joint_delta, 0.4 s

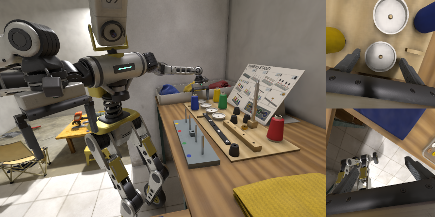R joints 146 84 -128 125 -75 102 -139, 310 -347 1037, 0 0 -100, 0 -100 0, 110. L joints 116 125 -119 99 -92 79 -68, 213 564 843, 19 -18 -97, -70 -72 0, 93. Torso joints 397. Base. Camera 681 -445 1208, -60 72 -35, 79 61 -9

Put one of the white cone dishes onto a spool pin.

R501499500499501501500500 L508500486494497495494500 B500500500
